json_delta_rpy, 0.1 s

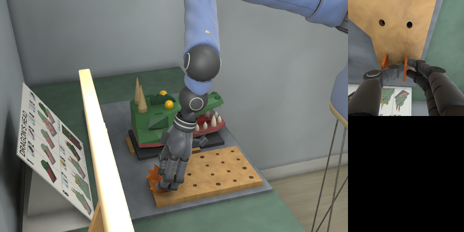R 793 145 67, 33 5 -94, -14 99 0, 3, tips 0 -15 177, 15 11 179, -15 11 179. Base. Camera 870 1090 809, -10 -87 -49, -99 13 -3

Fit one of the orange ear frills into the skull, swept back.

{"arm": {"grip": 0.00, "thumb": {"thumb_x": 0.0, "thumb_y": 5.7, "thumb_z": -2.8}, "index": {"index_x": 0.0, "index_y": -5.0, "index_z": -2.1}, "middle": {"middle_x": 0.0, "middle_y": -5.1, "middle_z": -3.0}}}
